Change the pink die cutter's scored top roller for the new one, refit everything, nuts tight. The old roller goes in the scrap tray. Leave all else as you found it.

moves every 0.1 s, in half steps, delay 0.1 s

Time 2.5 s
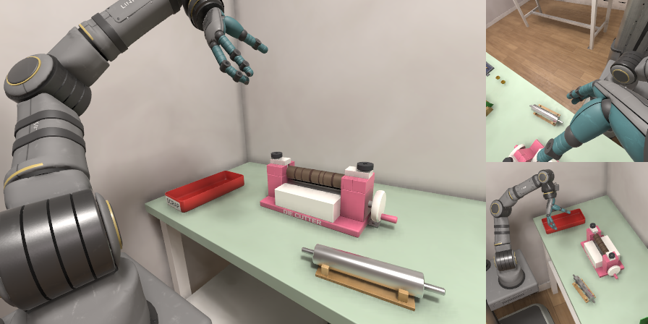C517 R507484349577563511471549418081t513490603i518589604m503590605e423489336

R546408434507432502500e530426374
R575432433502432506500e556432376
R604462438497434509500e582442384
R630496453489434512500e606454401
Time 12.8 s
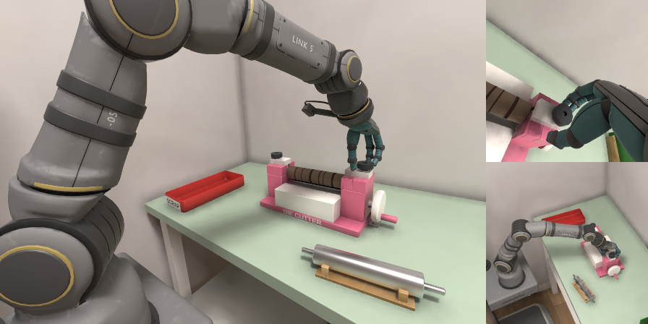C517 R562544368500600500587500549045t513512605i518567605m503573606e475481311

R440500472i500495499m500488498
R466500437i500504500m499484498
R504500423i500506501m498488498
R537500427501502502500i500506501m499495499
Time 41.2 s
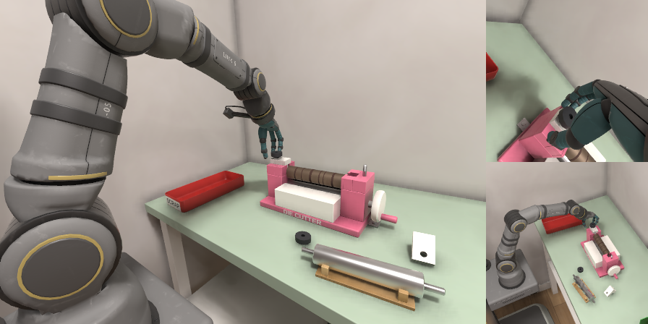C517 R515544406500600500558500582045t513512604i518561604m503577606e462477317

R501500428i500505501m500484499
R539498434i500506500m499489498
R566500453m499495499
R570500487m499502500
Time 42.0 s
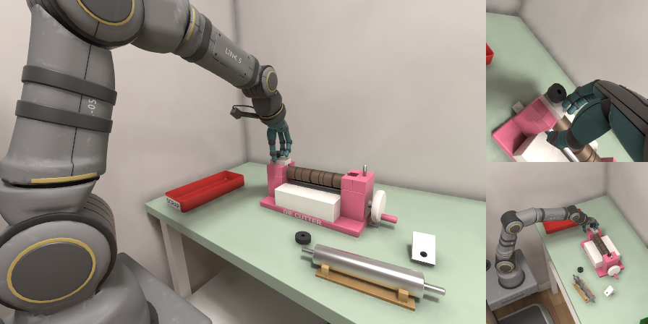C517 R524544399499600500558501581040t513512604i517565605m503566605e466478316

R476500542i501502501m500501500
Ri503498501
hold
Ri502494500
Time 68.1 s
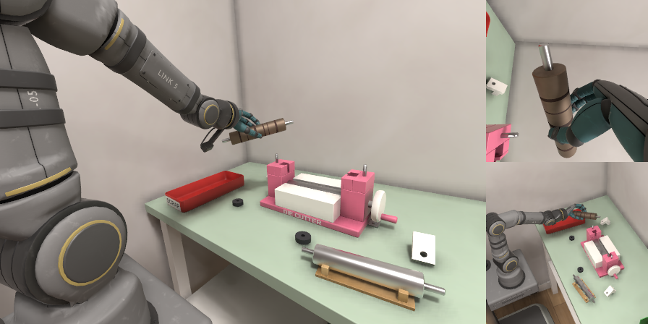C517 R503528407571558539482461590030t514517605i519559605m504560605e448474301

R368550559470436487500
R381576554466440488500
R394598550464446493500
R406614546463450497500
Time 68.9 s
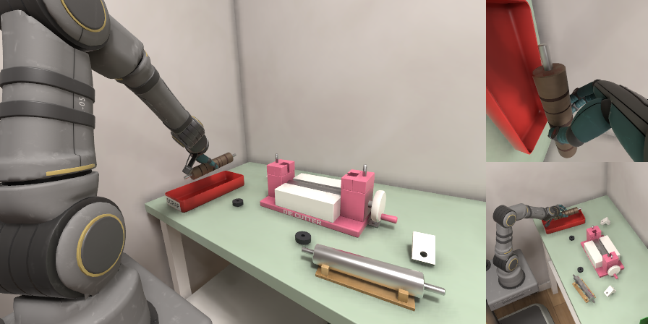C517 R468559424547574548432496573030t514517605i519559605m504560605e452477322

R476584510
R491570503492498503500
R497554499
R501534497
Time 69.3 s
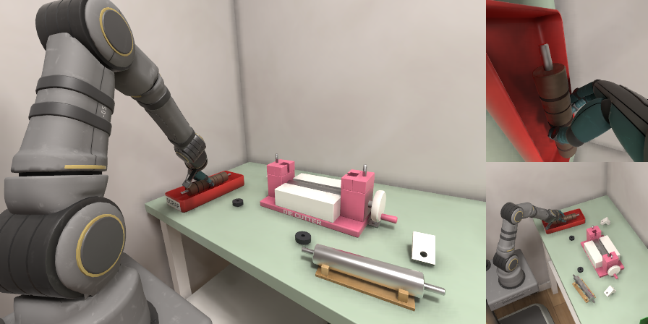C517 R465573426544579543430500571030t514517605i519559605m504560605e452481332

R501516497
hold
hold
hold
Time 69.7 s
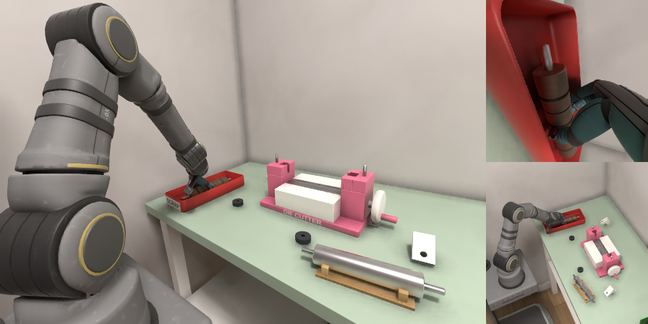C517 R465575425544579544430500571030t514517605i519559605m504560605e452482333

R501500497t501521494i498488496m500494498
R501502497t500507499i499496499m500498499
Rt500499500i500501500m500501500
R502498499i501501500m500501500
R502496499t500498500i501502500m500502500
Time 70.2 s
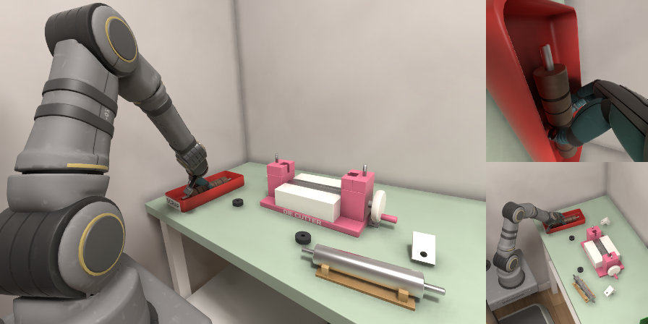C517 R465576425544579544430500571033t513515605i519561605m504561605e452482333

R502490499t500498500i500502500m500502500
R502470499t500495500i500506500m500505500
R503444497501500502500t500491500i499510500m500510500
R508414491503502503500t500493500m500508500
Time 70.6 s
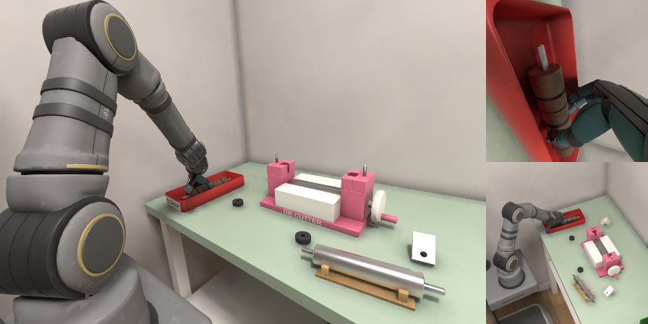C517 R465571425544579544430500571043t513511605i519567606m504567605e453481331

R518398479508508506500
R536400456509516508500
R557414430509524509500t499500500
R577444403508530510500
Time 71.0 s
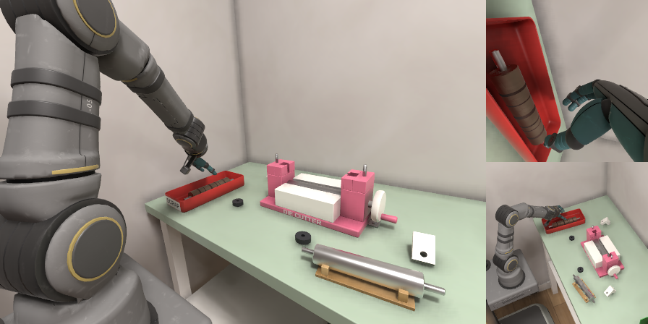C517 R470555419544578544435494576053t513506605i518572605m504571605e452476317

R594472384506532511500i499500500
R603492373502534512500
R606498370499536511500
R606500370497538509500
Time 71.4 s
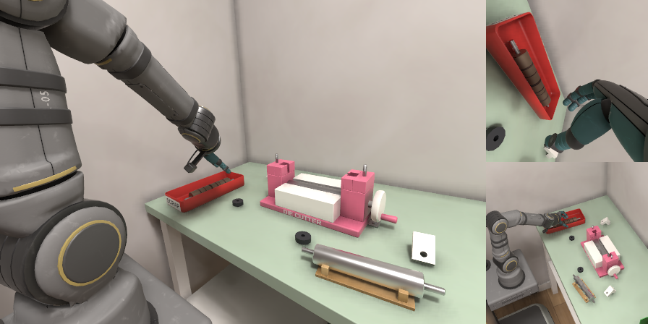C517 R486551399547580537451488587052t512507605i517572605m504571605e448474301

R606502370494540506500
R604502370492542507500
R606502370491544505500
R607504372491548505500
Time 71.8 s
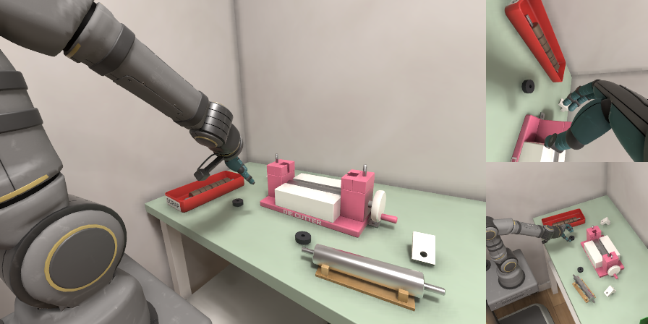C517 R504551376551583523474489596052t512507605i517572605m504571605e443474291

R609506371489552506500
R609514373489554506500
R609520373489556506500
R608530374492558507500
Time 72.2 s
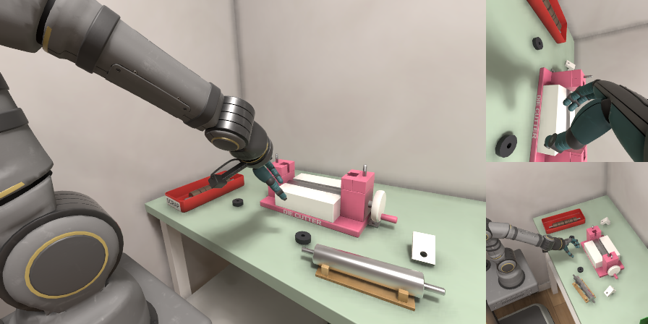C517 R521553354552585504504494600052t512507605i517572605m504571605e440475291

R608538375494562506500
R603542379494562508500
R597544387494560508500
R577542413496552506500
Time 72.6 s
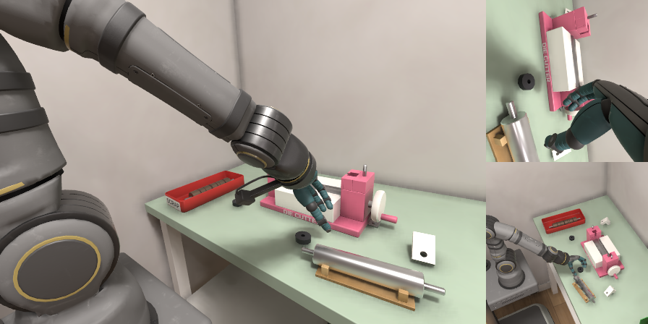C517 R538559333545588484538497593052t512507605i517572605m504571605e447474297

R552540442497542505500
R528528470497526503500
hold
hold
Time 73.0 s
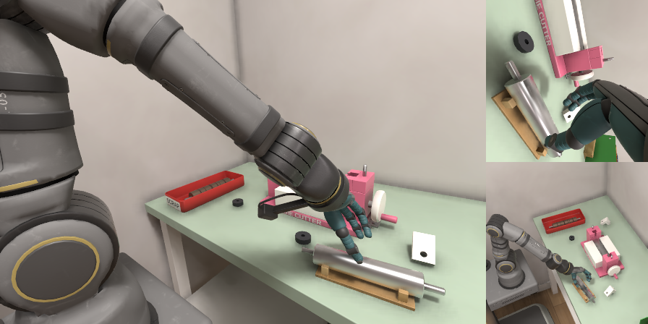C517 R544565325539588475554500584052t512507605i517572605m504571605e454474301

hold
hold
hold
R504516501
R506532500500498500500
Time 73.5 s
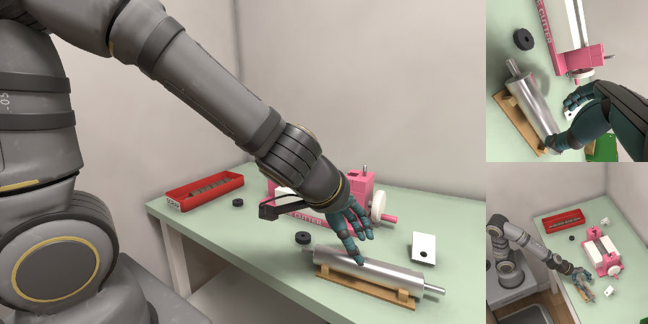C517 R544565325539588474555500584052t512507605i517572605m504571605e454474301

R508542499
R506542498
R504538499
R502534499
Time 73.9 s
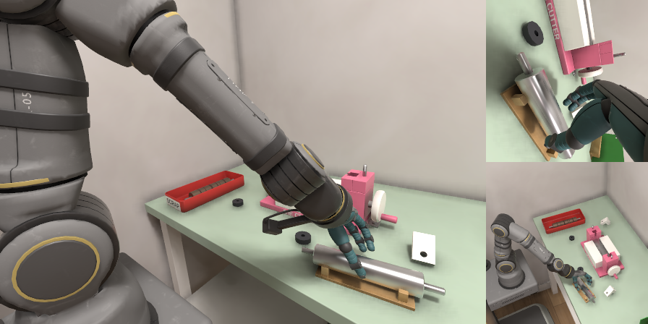C517 R545572324539588475554500584052t512507605i517572605m504571605e460475305

R502522499
hold
R500504500
hold
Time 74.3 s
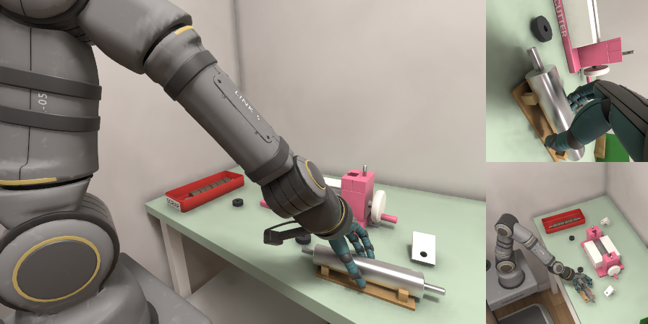C517 R545575324539588475554500584052t512507605i517572605m504571605e462475307

hold
hold
Rt500504500i500495500m499495500
Rt500510500i500489500m499489500
Rt500511500i500488500m500488500
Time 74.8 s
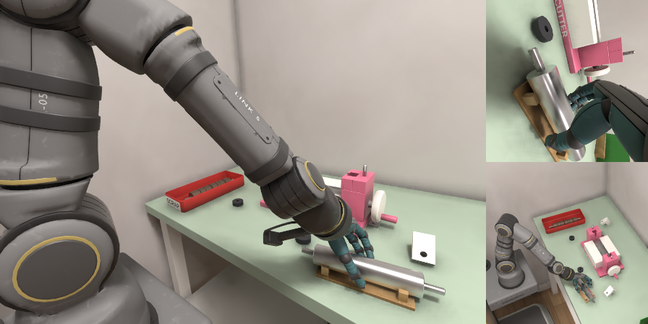C517 R545575324539588475554500584044t512510605i517567606m503567605e462475307

Rt500510500i500488500m500488500
Rt500510500i500489500m500491500
Rt500503499i500497499m500499499
Rt501514496i500492497m500496497
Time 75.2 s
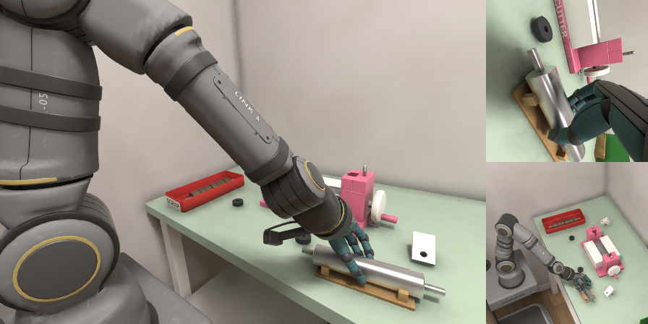C517 R545575325540588475554500584031t512515605i518559606m503560606e462475307

Rt503524493i500487495m501493497
R500488500t503526492i500484495m501491497
R501466502t502526492i499483495m500490497
R501436510497510497500m500490497
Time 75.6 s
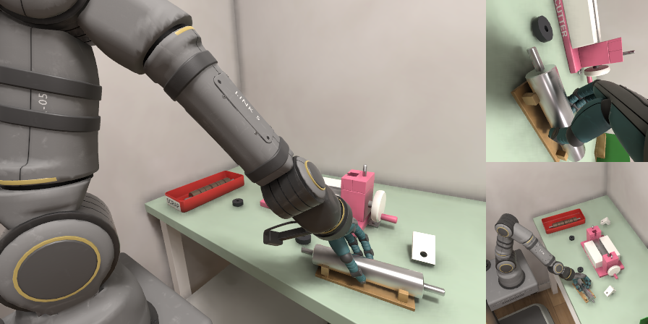C517 R545574324539588475554500584029t514517604i518559605m504560605e461475306

R503404527490530489500
R501376546487546481500
R497356562490550476500
R495350573497540473500
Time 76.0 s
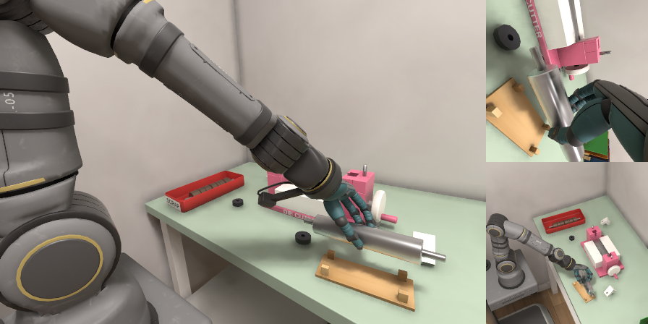C517 R546556330540583462570499571029t514517605i517559605m503560605e450474300

R494350582505524471500
R492364597513506468500
R492386616521490468500
R492420635527476472500
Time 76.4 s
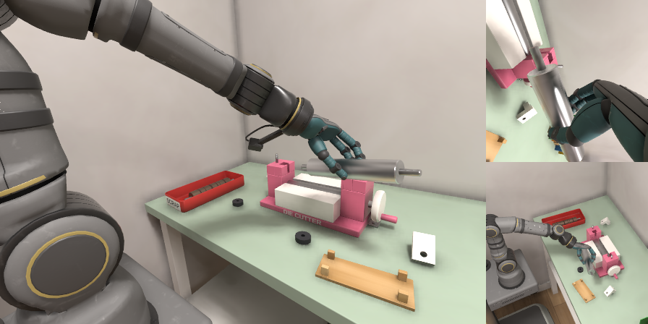C517 R545532345551578462574483565029t514517605i517559605m503559605e446474297

R493454650532468475500
R493488656532466481500
R493520656534470487500
R495556637530476494500
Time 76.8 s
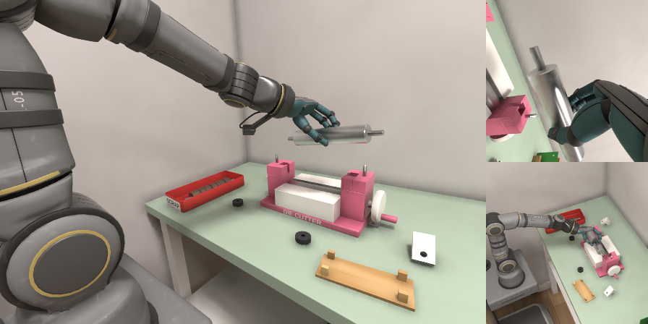C517 R545528372565575486559461571029t514517605i517558605m503559605e450474304

R496592609525488500500
R498608570517498507500t499526491
R501602540509506514500
R501574516501508516500
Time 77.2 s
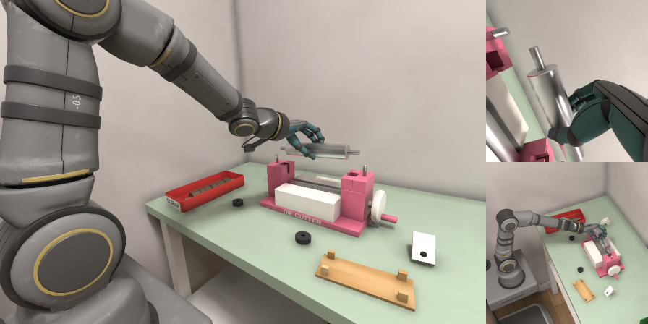C517 R544544387564577498557454568029t513517604i517558605m503559605e460476316

R501540504
hold
hold
hold
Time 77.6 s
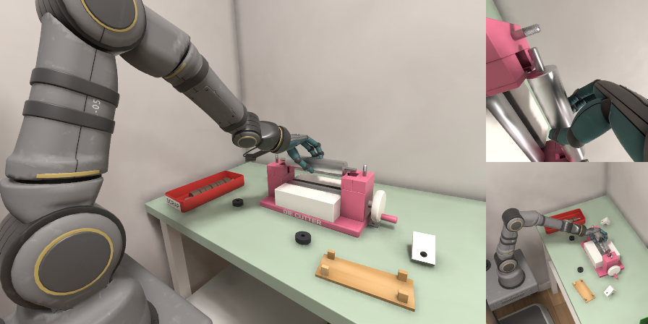C517 R544549388560580496561458567029t512517604i517558605m503559605e462478319

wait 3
R502500499499500498500
R502504499
R502508499
R499510498
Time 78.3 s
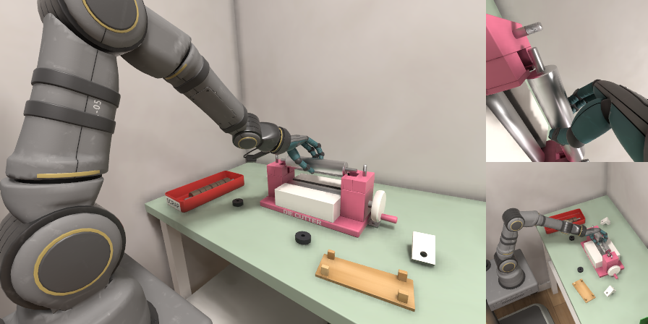C517 R544550388560580496561458567029t512517604i517558605m503559605e462478319

R499512498
R499512498
R500512500
R500512500
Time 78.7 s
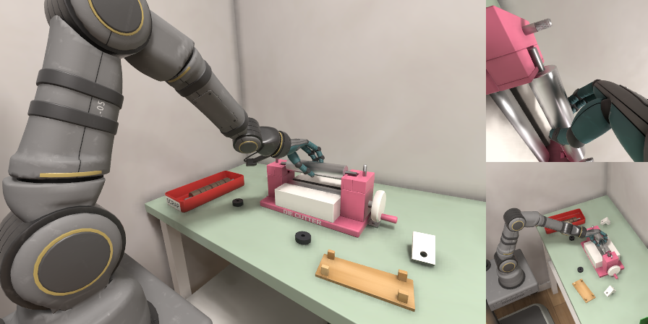C517 R544552388561579496560458567029t512517604i517558605m503559605e463478320

R499512498
R499512498
R499512498
R499512498
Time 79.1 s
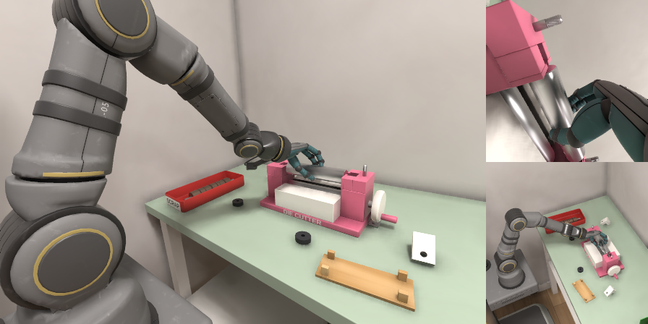C517 R545555388561579496561458567029t512517604i517558605m503559605e464479321

R499510498
R500510500
R500510500
hold
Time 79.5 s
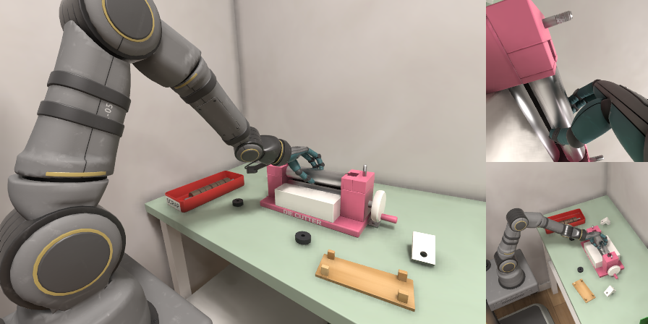C517 R545557388561579496561458567029t512517604i517558605m503559605e465480323

hold
hold
R499500498t501516497i500490498m500495499
Rt500503500i500498500m500499500
Rt500499500i500501500m500501500
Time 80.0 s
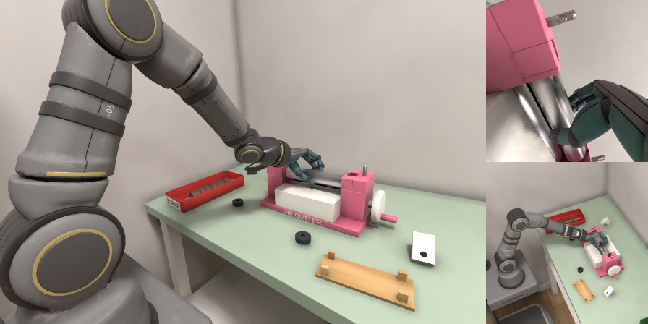C517 R544558388561579496560457567031t512516604i518559606m503560605e465480323

Rt500499500i500501500m500501500
R500498500t500498500i500501500m500502500
R497494499t500498500i500502500m500502500
R490478495503504501500t500494500i500508500m500507500
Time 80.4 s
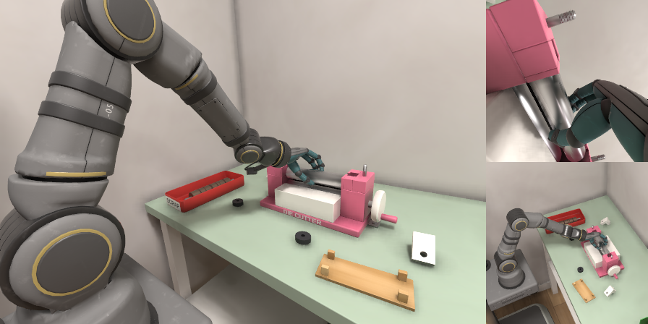C517 R544557388561579496560457567035t512514604i518561606m503563606e465480322

R487460485506510504500t501490500i500513500m500512500
R508444460509532508500t501486500i500516500m500516500
R534438430513556513500
R558440403520570521500
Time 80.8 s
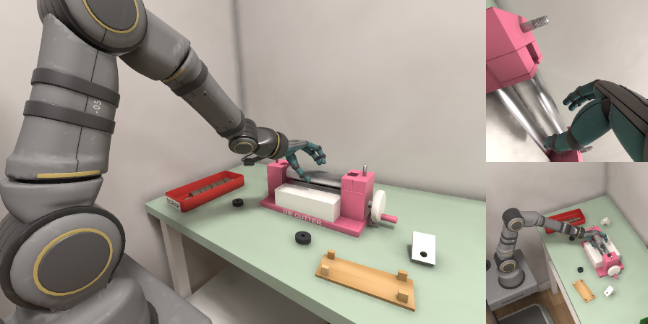C517 R545549382557582491571457555063t513501605i518577606m503578606e461477318

R569450384526572527500
R574464374535564535500
R578480368543558540500
R577502371551550544500
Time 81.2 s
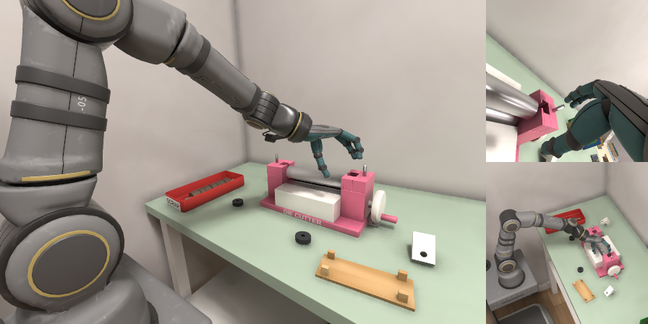C517 R556543362536593488593466516068t513499604i518579606m503580606e461476313

R577524375559546546500
R569554384566546539500
R564576394571548531500
R556598401576556519500
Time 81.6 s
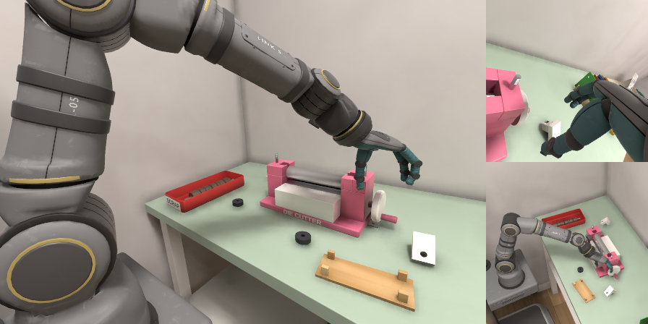C517 R567551342513598517598491482068t513499604i518579606m503580606e468477310

R548606410579560503500
R534596432575556484500
R522576457564546470500
R510544480541530472500
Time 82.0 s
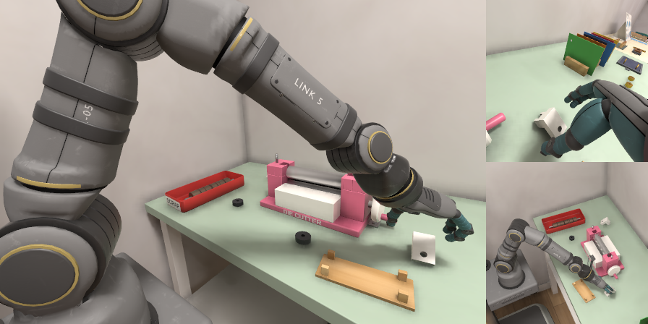C517 R574567331527581551587502451068t513499604i518579606m503580606e476481310

hold
hold
hold
hold
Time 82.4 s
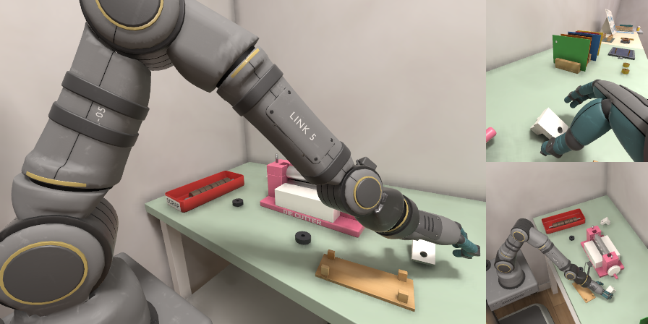C517 R575569330537574556583500445068t513499604i518579606m503580606e478482312

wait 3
R501500502
hold
hold
R506514513t500506500i500496500m500495500
R513526521t500511500i500491500m500489500e525516513
R517532526500498500500t500512500i500490500m500488500
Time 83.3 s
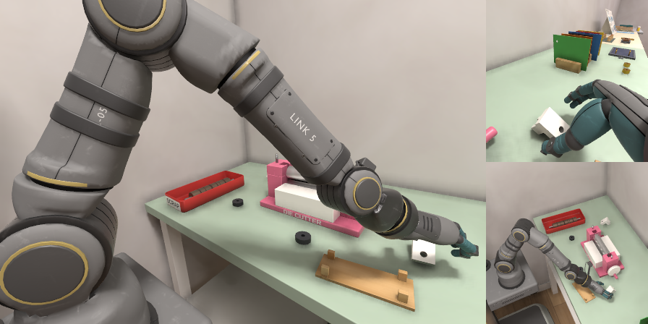C517 R576571332536574556584500445059t513503605i518575606m503575606e480483314

R515526520t500512500i500490500m500488500
R508516512t500511500i500490500m500488500
Rt500510500i500489500m500487500
Rt500510500i500487500m500491500
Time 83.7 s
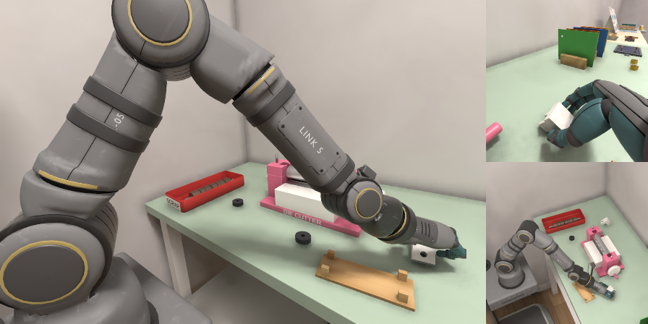C517 R577574335536574556584500446032t513517605i518562606m503560606e483485315

R500496500t500506500i500493499m500497499
R501476502497498499500t500502499i500497499m500497499
R499450504496496499500t500509498i500494498m500495498
R497414511487492500500t501515496i500491497m500494498
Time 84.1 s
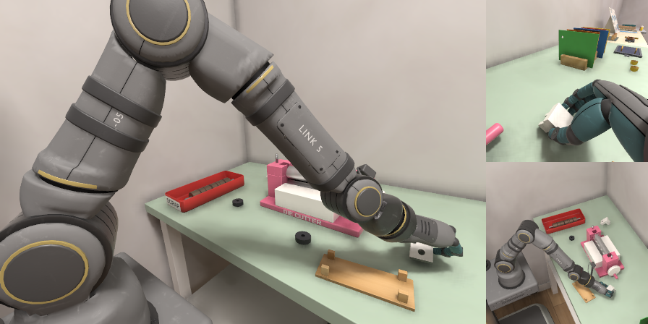C517 R577571335536575556585499447029t513517605i518558606m503558606e481484315

R494386521479488501500t501518496i500490497m501494498
R491362528473482501500t502518495i499489497m501493498
R489352535469476502500
R489346535469470502500
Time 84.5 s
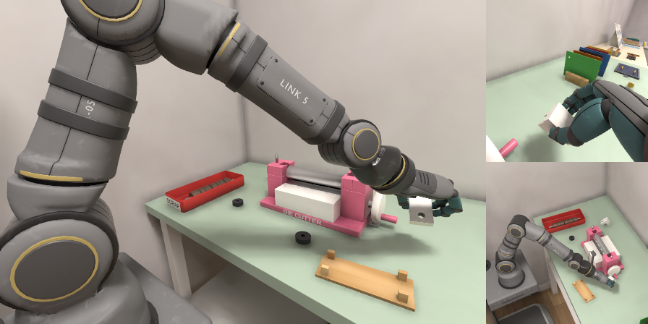C517 R576550339531582548589493455027t513518604i517557605m504558606e469478313

R489348535469464502500t501517496m500492498
R485354545471456501500
R480368561471446501500
R468402589471436501500
